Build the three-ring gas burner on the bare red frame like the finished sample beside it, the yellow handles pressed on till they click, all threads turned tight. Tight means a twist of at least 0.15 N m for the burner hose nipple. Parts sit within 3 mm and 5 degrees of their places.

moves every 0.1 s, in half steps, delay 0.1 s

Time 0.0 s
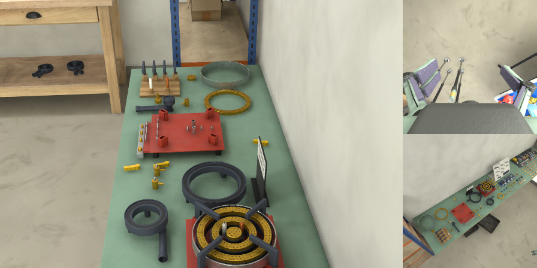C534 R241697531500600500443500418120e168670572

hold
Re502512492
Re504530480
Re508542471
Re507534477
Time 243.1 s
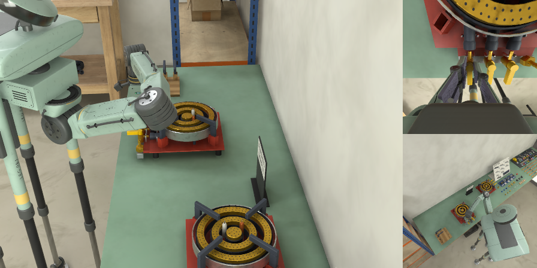C534 R443736625500600500505500400014e468677538

R500522500
R500524500
R500524500
R500526500
hold
R502502501
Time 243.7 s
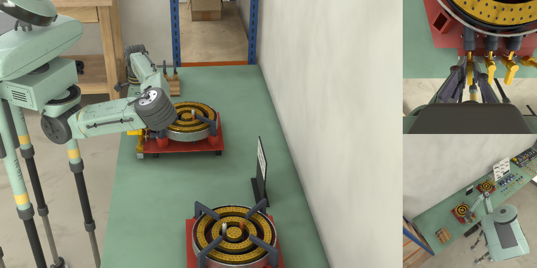C534 R443737625500600500505500400014e468677538

R501500502
hold
R499500502
hold
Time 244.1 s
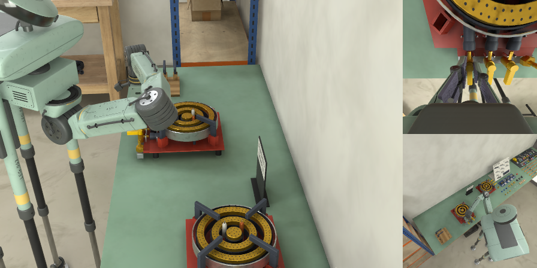C534 R443737625500600500505500400014e468677539

hold
R499500502502500501510
hold
hold
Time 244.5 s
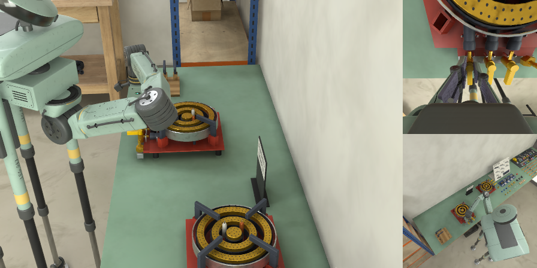C534 R443737625500600500505500400016e468677538

R500500500
hold
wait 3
R500490500
R499476502500500500504
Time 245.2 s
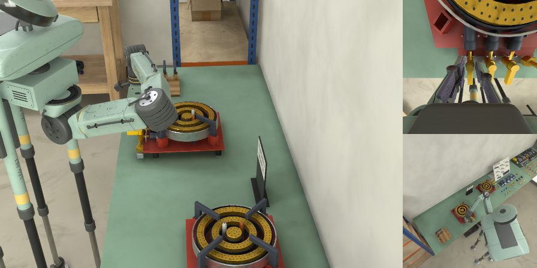C534 R443737626500600501505501400024e468678538

R502448509499498498500
R504428522499490498500
R508428552501476496500
R513442583502462494500
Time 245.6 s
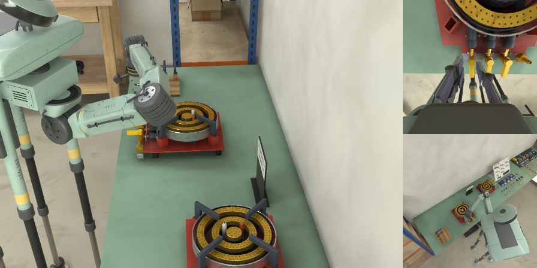C534 R444727628501600500508500400028e468674541

R517468611501450490500
R521486629503440488500e522494625
R522498638505436489500e516504623
R522500638507436490500e512514616
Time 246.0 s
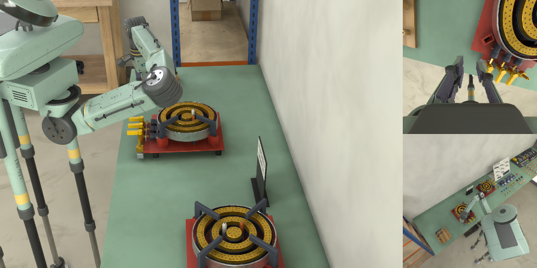C534 R447719648506600502540500408028e472671562

R522502638509438490500e508522609
R522502640512438489500e501524602
R522502638511438491500e495528596
R521502635513438491500e489530593
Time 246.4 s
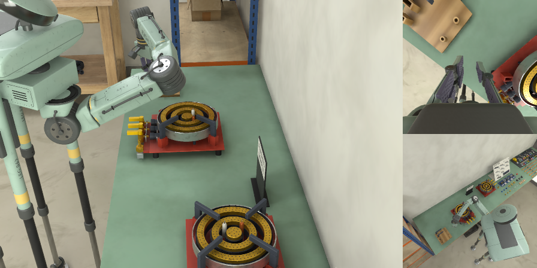C534 R451719677509599511576500434028e473674586

R522502638514436494500e486532592
R521502635514438494500e480530588
R521502629514442496500e475530584
R518502616513446498500
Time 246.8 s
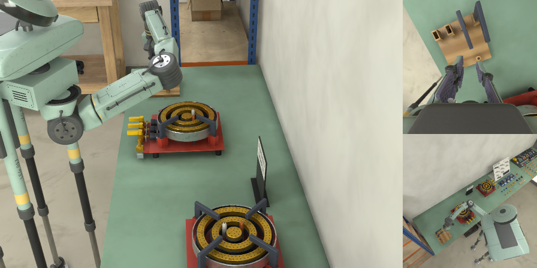C534 R455719705506597522596500473028e470680605

R514504587511460497500
R510508553507476498500
R505512526504488499500
R504516509
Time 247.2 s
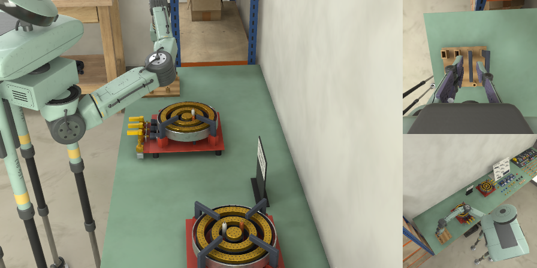C534 R457719723499596528600500503028e464685619

R501512502
R501506498
hold
hold
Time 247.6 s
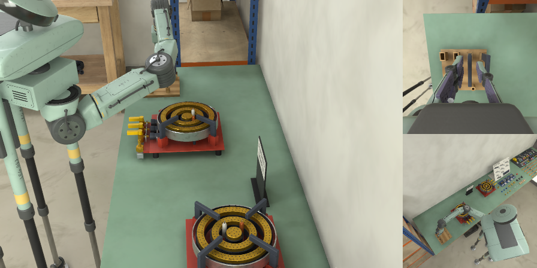C534 R458722724498596529600500505028e465687619

hold
R500504500
R500508500
R500518500501498498500
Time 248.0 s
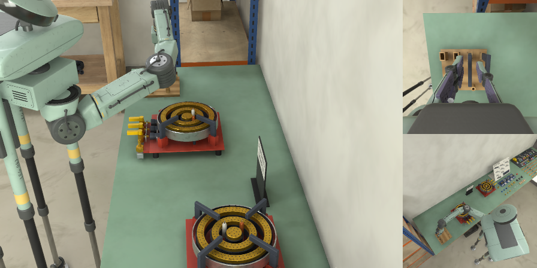C534 R458722724498596529600500504028e465687619

R500528500
R500534500
R500530500e506508495
R500522500
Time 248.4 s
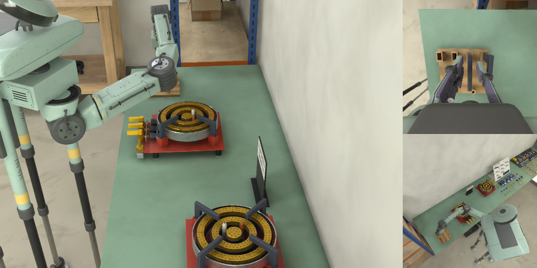C534 R458728724499595530600499505028e466690619

R502512501
hold
R500502500
R498500499500500500472
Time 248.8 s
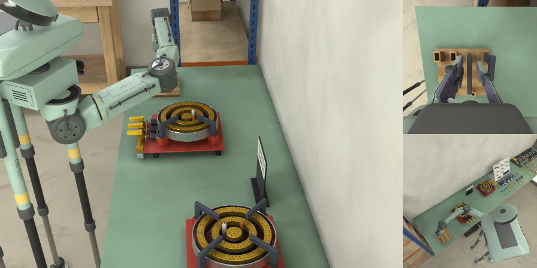C534 R458730724499595530600499505028e466691618

hold
hold
hold
hold
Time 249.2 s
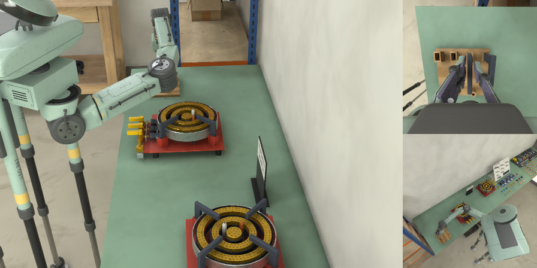C534 R458730724499595530600499505014e466691618

hold
hold
hold
hold
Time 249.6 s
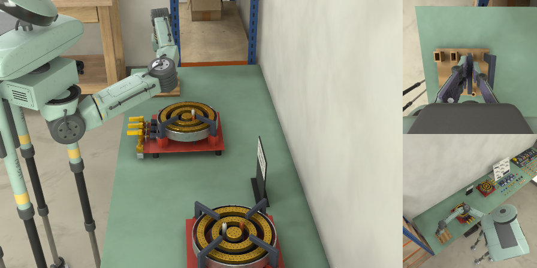C534 R458730724499595530600499505010e466691618

hold
R500494500
R500482500
R500458500
R500436500
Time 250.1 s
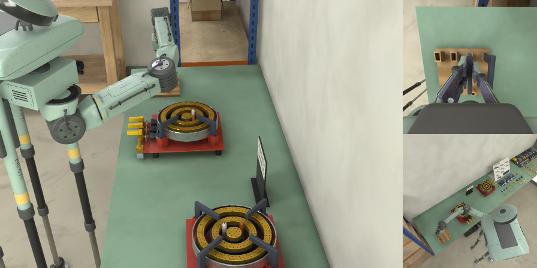C534 R458729724499596529600499505010e466690618

R505416491500502500500e485454500
R513410479500506500500
R525418451500514500500
R541432423498520499500
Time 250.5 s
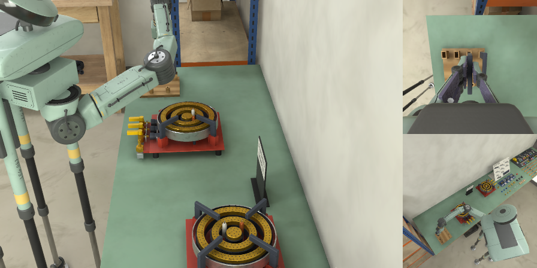C534 R459714722499596530600499504010e464682618

R552458401498524501500
R557480390498528501500e537486401
R561496384498530501500e534488391
R561498384498530501500e528494391
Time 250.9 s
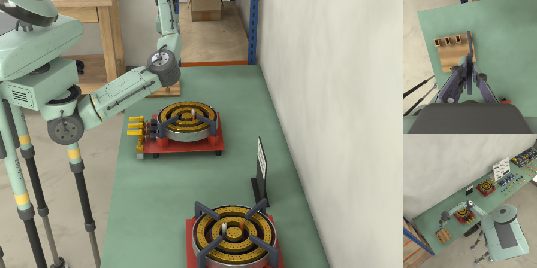C534 R469704704504596529599499487010e470678602

R562500381498530501500e521498392
R559502384497530503500e513500398
R562502381495530503500e508502396
R562500381496530501500e501502402
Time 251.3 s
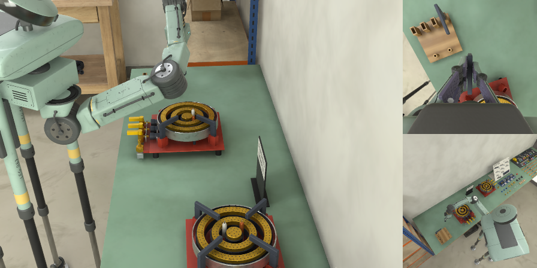C534 R481704680509596526594500466010e475677579

R562500381498530501500e496504401
R561500383498530501500e491504404
R558500386498530501500e486504413
R554500395498528501500e485504425
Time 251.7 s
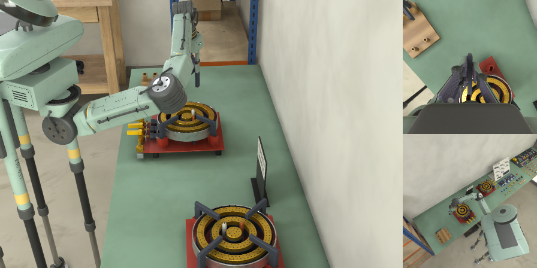C534 R494704656513597522585500447010e474678559

R543508417498522501500e486508440
R531514444498514501500
R515534471498508499500
R505546489
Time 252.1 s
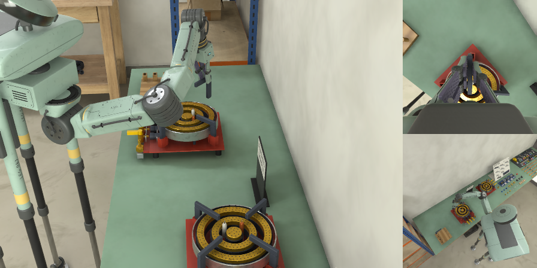C534 R503705638516597519575501434010e472679546

R501542498
R500526500
hold
R500504500
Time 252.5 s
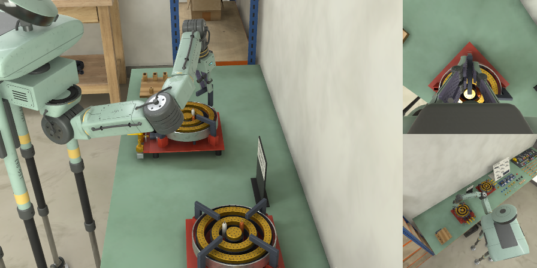C534 R504713637516597518574500433010e472684543

hold
hold
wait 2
R498500499
R496502499
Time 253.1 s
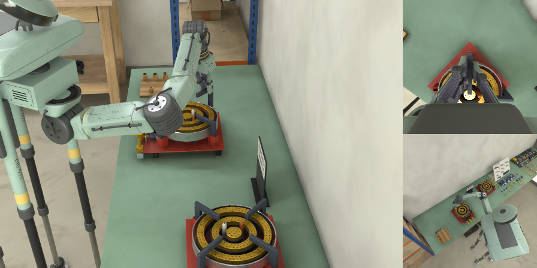C534 R504714637516597518574500433010e473684543

R498506499
R500508500
R500510500
R500510500
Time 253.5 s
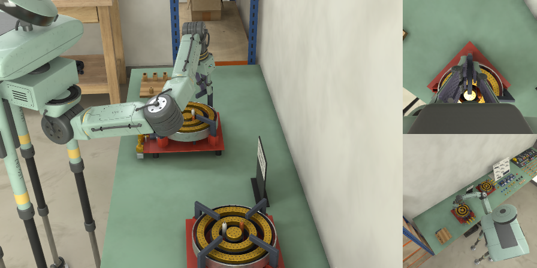C534 R504715637516597518574500433010e473685543

R500510500e497498495
R500510500
R498510499
R500510500
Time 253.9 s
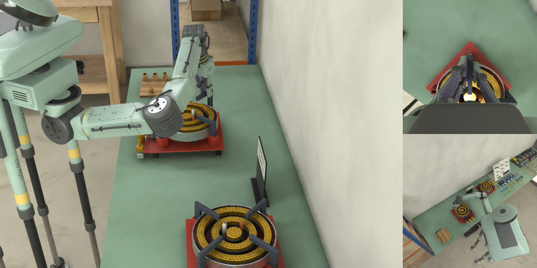C534 R504718637516597518574500433010e472685542

R500512500
R500512500
R501510498
R501510498
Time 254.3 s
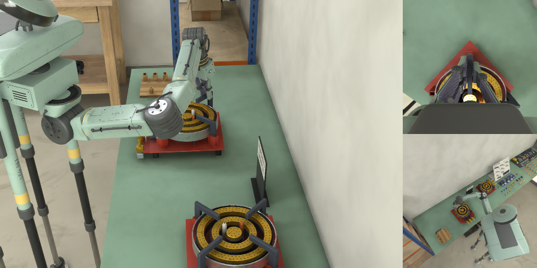C534 R504720637516597518574500433010e473687542

R498510499
R498510499
R500510500
R500510500
